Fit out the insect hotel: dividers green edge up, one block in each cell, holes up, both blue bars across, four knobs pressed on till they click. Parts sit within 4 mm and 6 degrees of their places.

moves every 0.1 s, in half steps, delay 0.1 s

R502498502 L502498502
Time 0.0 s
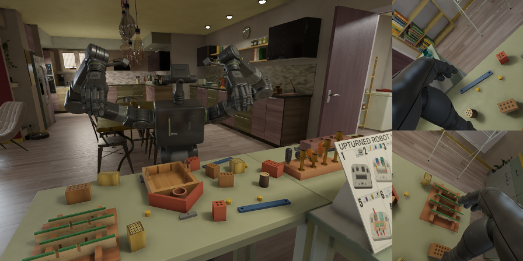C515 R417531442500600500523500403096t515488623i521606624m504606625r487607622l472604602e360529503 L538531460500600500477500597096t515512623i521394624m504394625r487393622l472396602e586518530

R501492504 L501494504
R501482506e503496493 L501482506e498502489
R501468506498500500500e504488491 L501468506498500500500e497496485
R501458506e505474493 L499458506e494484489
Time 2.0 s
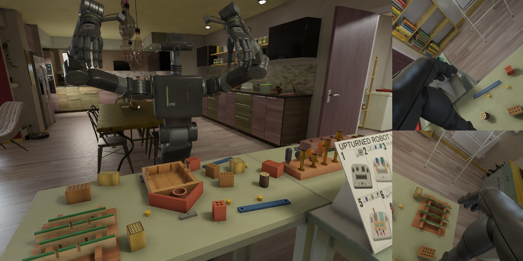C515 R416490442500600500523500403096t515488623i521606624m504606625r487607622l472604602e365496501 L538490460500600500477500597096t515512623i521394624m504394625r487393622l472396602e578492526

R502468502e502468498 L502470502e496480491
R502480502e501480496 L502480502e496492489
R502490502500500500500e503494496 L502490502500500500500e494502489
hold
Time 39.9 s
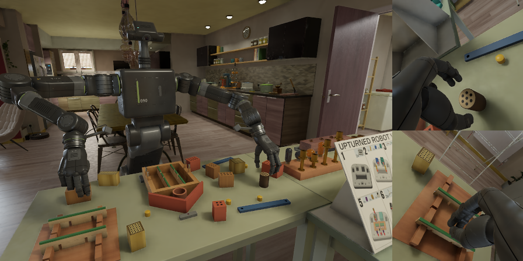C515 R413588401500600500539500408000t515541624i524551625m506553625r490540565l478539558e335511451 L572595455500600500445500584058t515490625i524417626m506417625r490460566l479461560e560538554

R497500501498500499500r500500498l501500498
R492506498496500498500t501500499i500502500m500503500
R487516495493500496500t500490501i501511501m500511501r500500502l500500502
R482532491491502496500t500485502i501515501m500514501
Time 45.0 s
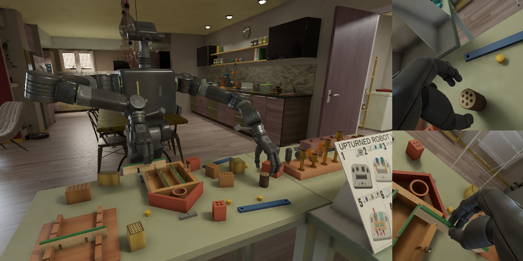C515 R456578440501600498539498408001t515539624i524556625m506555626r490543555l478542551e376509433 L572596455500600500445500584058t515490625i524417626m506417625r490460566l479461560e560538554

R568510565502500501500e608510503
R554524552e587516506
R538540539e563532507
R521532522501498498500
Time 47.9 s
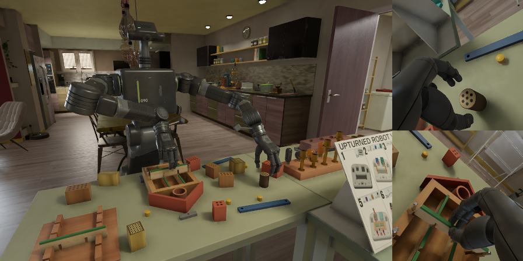C515 R475592456502600495543495410001t515539624i524556625m506555626r490543555l478542551e404520435 L572596455500600500445500584058t515490625i524417626m506417625r490460566l479461560e560538554

R498508499
R498508499
R498510499
R497510501
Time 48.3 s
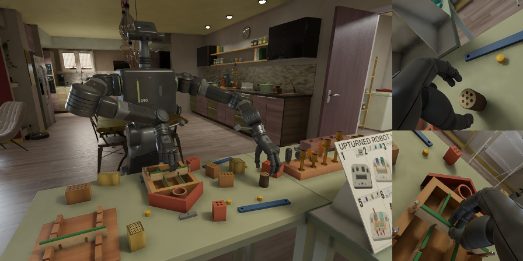C515 R475595456502600495543495410001t515539624i524556625m506555625r490543555l478542551e404521435 L572596455500600500445500584058t515490625i524417626m506417625r490460566l479461560e560538554

R497510501
R497510501t500510497m500494497
R497510501
R497508501
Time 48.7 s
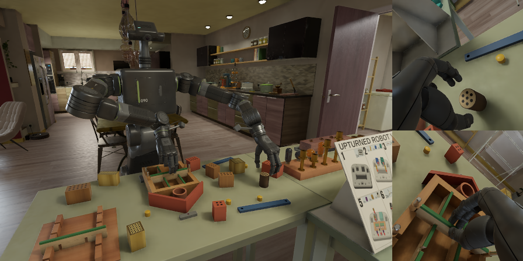C515 R475597456502600495543495410001t515539624i524556625m506555625r490543555l478542551e404523435 L572596455500600500445500584058t515490625i524417626m506417625r490460566l479461560e560538554

R497508501
R497510501
R497510501
R496510503
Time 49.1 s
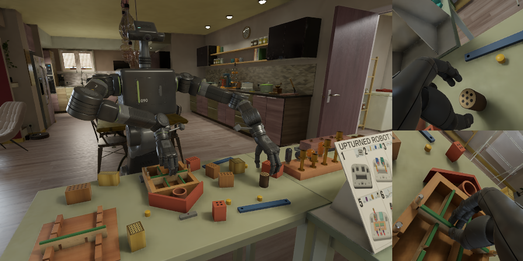C515 R475600456502600495543495410001t515539624i524556625m506555625r490543555l478542551e405524436 L572596455500600500445500584058t515490625i524417626m506417625r490460566l479461560e560538554

R497510501
R497510501
hold
hold
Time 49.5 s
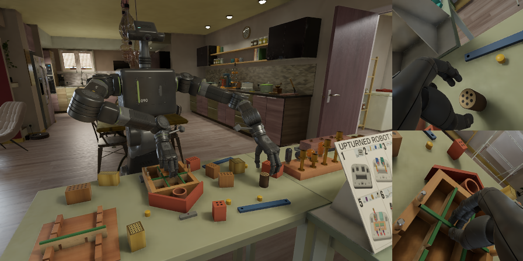C515 R475602456502600495543495410001t515539624i524556625m506555625r490543555l478542551e405526436 L572596455500600500445500584058t515490625i524417626m506417625r490460566l479461560e560538554

hold
hold
Rt500505498i499497499m500497498
Rt501500500i500499500m500499500
R497496501t500499500i500501500m500501500
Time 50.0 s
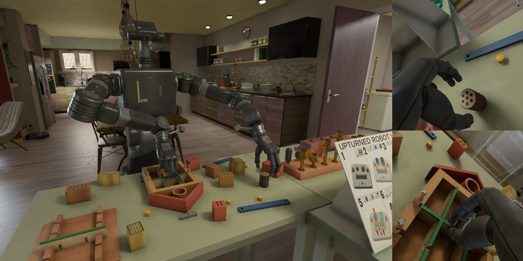C515 R474602456502600495543495410002t515538624i524556625m507555625r490543555l478542551e405526436 L572596455500600500445500584058t515490625i524417626m506417625r490460566l479461560e560538554

Rt500499500i500502500m500502500
R499496502t500498500i500503500m500503500
R499494502t500497500i500503500m500503500
R497486501t500492500i500508500m500508500r500498504l500499503
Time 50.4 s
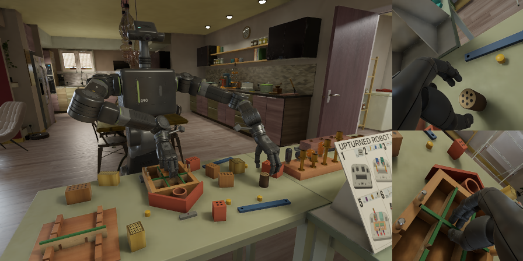C515 R475602457502600495543495410007t515536625i524558625m507558625r490543555l478542551e405526436 L572596455500600500445500584058t515490625i524417626m506417625r490460566l479461560e560538554

R496476498t500491500i500508500m500509500
R494460495r500498507l501498506
R487448487r500500504l501499503
R474448467r500500504l500500503
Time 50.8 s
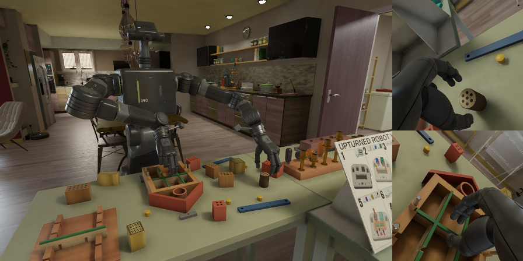C515 R474596456502600495543495410024t515527625i524566625m507567625r490541561l478540555e404523435 L572596455500600500445500584058t515490625i524417626m506417625r490460566l479461560e560538554

R460458446l500500502
R445476427502500501500r500500502
R435488416r500500502
R433496410502502501500l500500501
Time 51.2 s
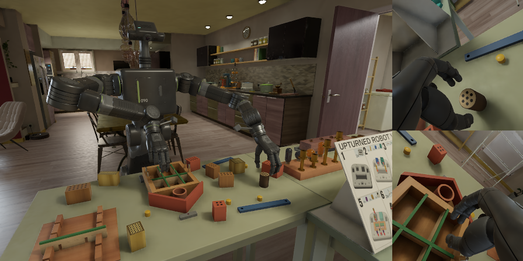C515 R465589443502600496543495410025t515527625i524567625m507567625r490541564l478540558e391515433 L572596455500600500445500584058t515490625i524417626m506417625r490460566l479461560e560538554

R433498410r500499501
R433498410502502501500
R433498410
R434498409500502500500l501499501
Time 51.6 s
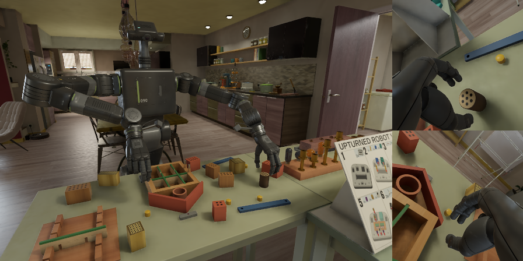C515 R452589425501600497542497409025t515527625i524567625m507567625r490540566l478540559e370512434 L572596455500600500445500584058t515490625i524417626m506417625r490460566l479461560e560538554

R434500409500502500500e436488519
R433502410502502501500e448488519
R433504410e455494518
R433512410e466498514
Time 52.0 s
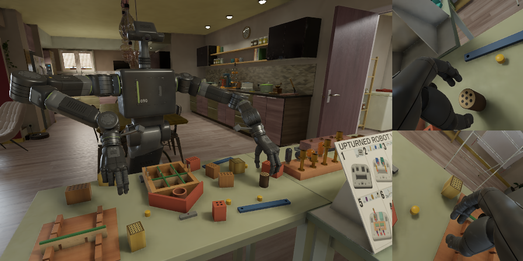C515 R438589405500600498541498409025t515527625i524567625m507567625r490540566l479539560e357509438 L572596455500600500445500584058t515490625i524417626m506417625r490460566l479461560e560538554

R435520411500502500500e477504511
R434522409502502501500
R439522413
R446520426500502500500
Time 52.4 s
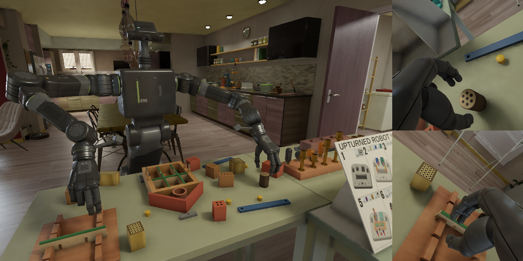C515 R425594386500600500540500408025t515527625i524567625m507567625r490540566l479539560e351510441 L572595455500600500445500584058t515490625i524417626m506417625r490460566l479461560e560538554

R455516442
R472510466e500514500
R486504484e501518498
R496500496
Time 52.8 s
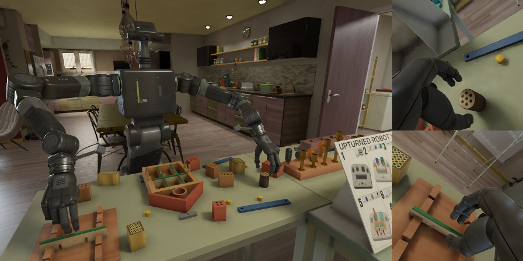C515 R417597375500600500539500408025t515527625i524567625m507567625r490540566l479539560e351512441 L572596455500600500445500584058t515490625i524417626m506417625r490460566l479461560e560538554

hold
hold
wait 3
R501498503
R503498504
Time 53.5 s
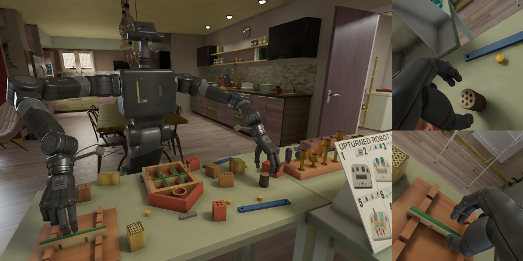C515 R416598375500600499539499408025t515527625i524567625m507567625r490540566l479539560e351513441 L572595455500600500445500584058t515490625i524417626m506417625r490460566l479461560e560538555

hold
hold
hold
R499504502t500506500i500495500m500495500
R499510502
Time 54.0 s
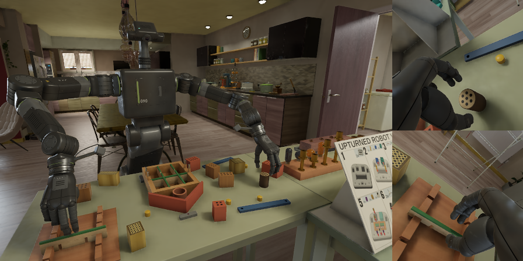C515 R417598375500600499539499408025t515527625i524567625m507567625r490540566l479539560e351513441 L572595455500600500445500584058t515490625i524417626m506417625r490460566l479461560e560538555

R500518500i500494500m500494500
R501522498t500505500i500494500m500494500
R500522500t500505500i500494500m500494500
R500516500t500505500i500494500m500494500
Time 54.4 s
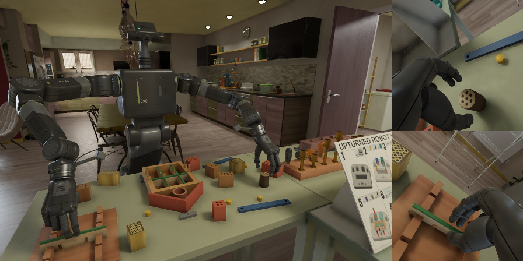C515 R417602375500600500539500408010t515534625i524559626m507559626r490540566l479539560e353515440 L572596455500600500445500584058t515490625i524417626m506417625r490460566l479461560e560538554

Rt500505500i500494500m500494500
Rt500505500i500494500m500494500
R499498502t500504499i499498499m499498499
Rt501509496i498496497m499497497r500500498l500500498
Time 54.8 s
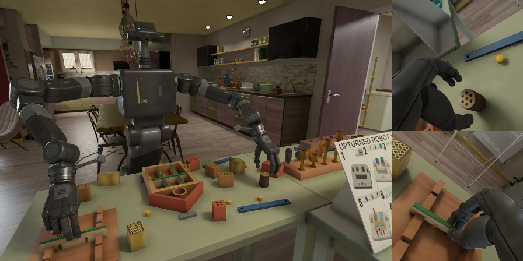C515 R417604374500600499539499408003t515537626i525554627m507554627r490540566l479539560e353516440 L572595455500600500445500584058t515490625i524417626m506417625r490460566l479461560e560538555

Rt501513495i498495497m499495496r500500497
Rr500500497l501500497
Rt501511496r500500497
Rr500500497l501501497
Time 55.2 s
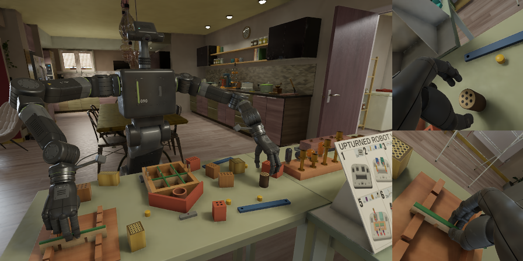C515 R417604374500600499539499408001t515538624i524555626m506555625r490540563l479539557e353516440 L572596455500600500445500584058t515490625i524417626m506417625r490460566l479461560e560538555

R499494502r500500497
R499488502
R499474502t501510497r500501497l500500498
R502448505500504500500
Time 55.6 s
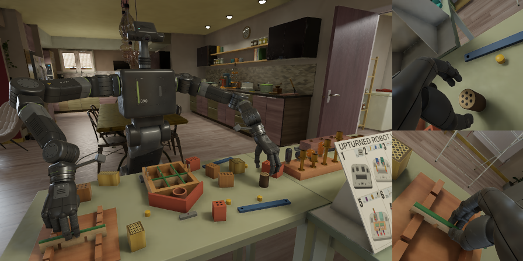C515 R417603374500600499539499408001t515538624i524555626m506555625r490540560l479540554e353516440 L572596455500600500445500584058t515490625i524417626m506417625r490460566l479461560e560538555

R506422514502512501500
R520406532502528501500r499501498l500501498
R528408552500546500500
R538426571500566500500e528468489
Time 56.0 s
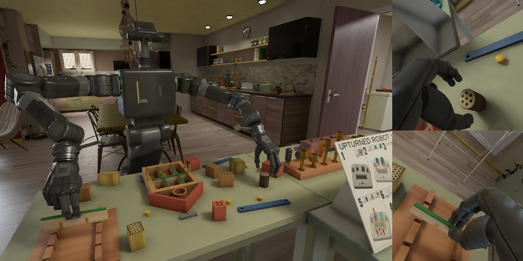C515 R419587379500600500526500404001t515538624i524555626m506555625r490541557l479540552e350511441 L572595455500600500445500584058t515490625i524417626m506417625r490460566l479461560e560538555

R546450582500578500500r500502499l500501499
R551474586501582503500
R552490589501584503500
R550500588502584501500
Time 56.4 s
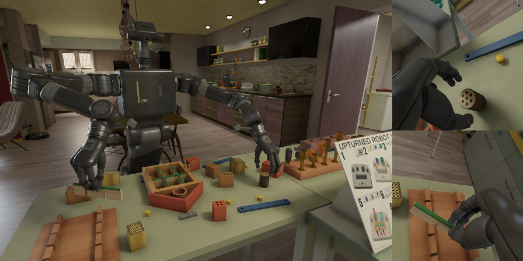C515 R428578395500600500472500404001t515538624i524555626m506555625r490543556l478542551e359506438 L572596455500600500445500584058t515490625i524417626m506417625r490460566l479461560e560538554

R550500588500584500500
R549500590502584501500e617498485
R548502591502586501500e623472497 Le500496500
R549500590502586501500e622454508
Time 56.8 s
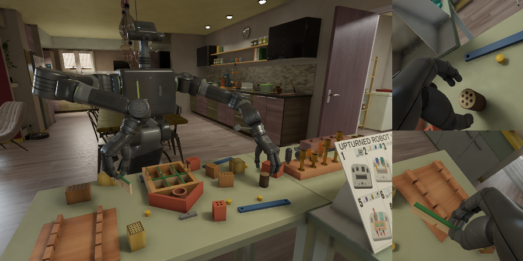C515 R438578413500600500423500436001t515538624i524555626m506555625r490543556l478542551e381507433 L572595455500600500445500584058t515490625i524417626m506417625r490460566l479461560e560538555

R549500590501586503500e612470514
R548496587502584501500e589486515
R547500589503586499500e577494516
R546502586503586499500e556508513
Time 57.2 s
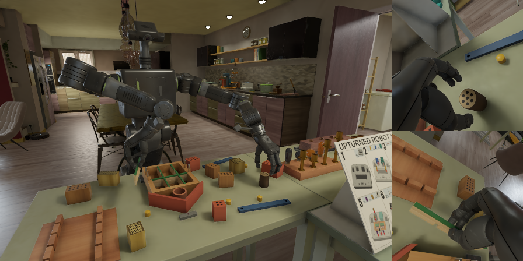C515 R449578431500600500400500491001t515538624i524555626m506555625r490543556l478542551e403500435 L572596455500600500445500584058t515490625i524417626m506417625r490460566l479461560e560538555

R549500590501586498500e546516510
R547500589500584500500
R548500587503584499500
R548500587503586499500
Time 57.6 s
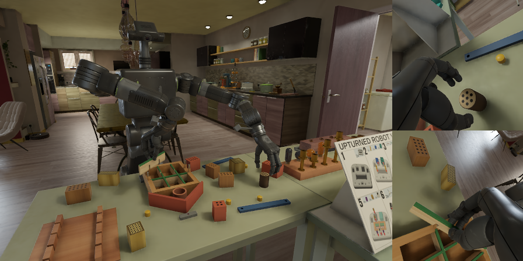C515 R459578448499600499413500550001t515538624i524555626m506555625r490543556l478542551e412502437 L572596455500600500445500584058t515490625i524417626m506417625r490460566l479461560e560538555

R544506585501582498500
R539520573501570498500e497530496
R529536557503554499500
R518540536503534499500
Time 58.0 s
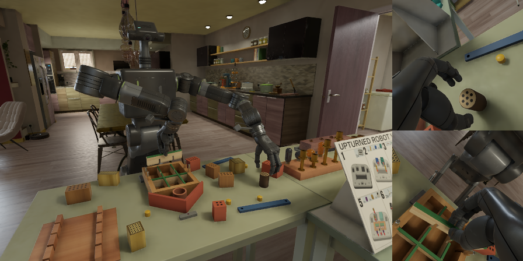C515 R468581464499600500450500587001t515538624i524555626m506555625r490543556l478542551e413506437 L572595455500600500445500584058t515490625i524417626m506417625r490460566l479461560e560538554

R509536518501518498500
R502520505
hold
R503500504
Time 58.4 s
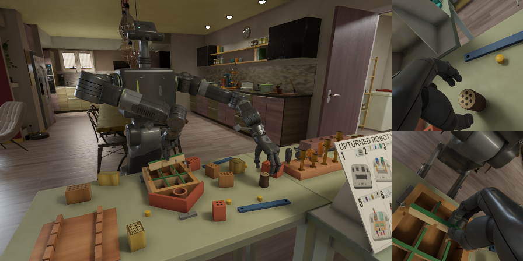C515 R469587467499600500461500592001t517538624i524555626m506554625r490543556l478542551e413510437 L572596455500600500445500584058t515490625i524417626m506417625r490460566l479461560e560538554

hold
Rt498510496i499494497m500496498
R502504501498500504500
R502508501496500507500
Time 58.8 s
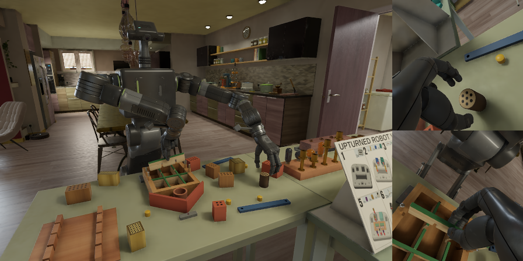C515 R469587467499600500461500592001t517538624i524554625m506554625r490543556l478542551e412510437 L572596455500600500445500584058t515490625i524417626m506417625r490460566l479461560e560538554

R502510501495500511500
R502510501495500511500
R501510503495498511500
R501510503496498509500
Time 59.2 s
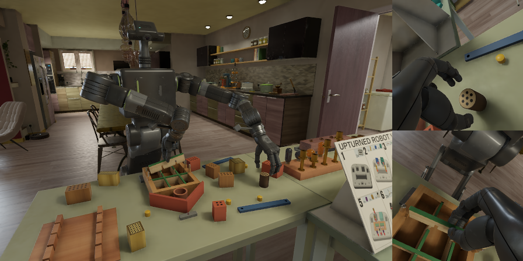C515 R469589467492600497461500592001t516538624i524554625m507554625r490543556l478542551e417511438 L572596455500600500445500584058t515490625i524417626m506417625r490460566l479461560e560538554

R501510503496500507500
R500512500t497510497
R500512500
R499512502
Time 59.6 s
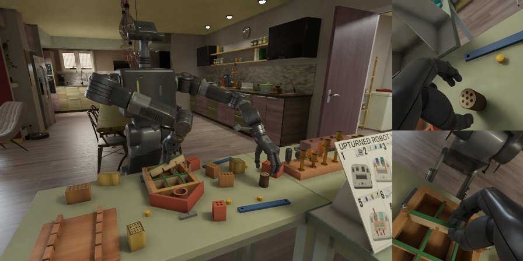C515 R469591467487599495461500592001t516538624i524554625m507554625r490543556l478542551e420512440 L572596455500600500445500584058t515490625i524417626m506417625r490460566l479461560e560538554

R501510503
R501510503
R501510503
R499510502
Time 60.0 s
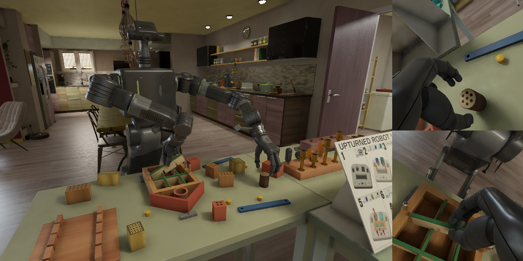C515 R469594467487599495461500592001t515538624i524554625m507554625r490543556l478542551e420514440 L572596455500600500445500584058t515490625i524417626m506417625r490460566l479461560e560538554

R499510502
R500512500
R500512500
R497498501t501511496i499496499
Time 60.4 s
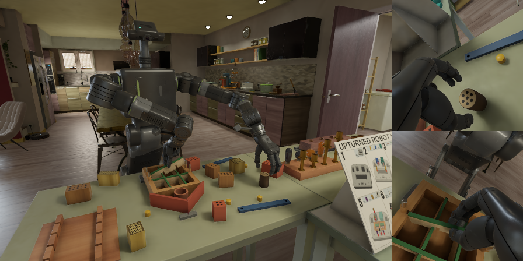C515 R469596467487599495461500592001t513538624i524554624m507555625r490543556l478542551e421515440 L572596455500600500445500584058t515490625i524417626m506417625r490460566l479461560e560538554

hold
hold
hold
hold
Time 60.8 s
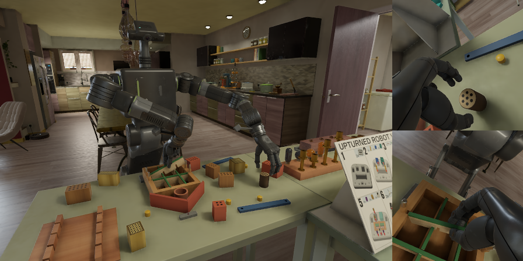C515 R469596467487599495461500592001t513538624i524554625m507555625r490543556l478542551e421515440 L572596455500600500445500584058t515490625i524417626m506417625r490460566l479461560e560538554

hold
R497488501t503511496
R498478499
R498474499
R497476501
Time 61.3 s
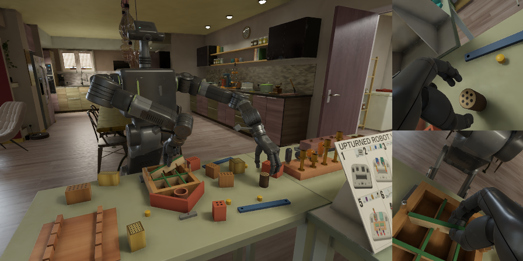C515 R469594467487599495460500592001t514538624i524554625m507555625r490543556l478542551e420514440 L572596455500600500445500584058t515490625i524417626m506417625r490460566l479461560e560538554

R497484501
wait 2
R497498501
hold
R496498500
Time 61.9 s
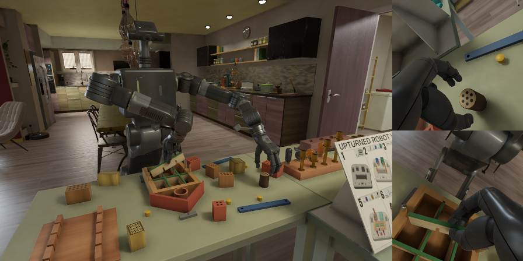C515 R469591467487599495461500592001t514538624i524554625m507555625r490543556l478542551e420512440 L572596455500600500445500584058t515490625i524417626m506417625r490460566l479461560e560538554

hold
R496498500t503510497i498494498m499495498
hold
hold
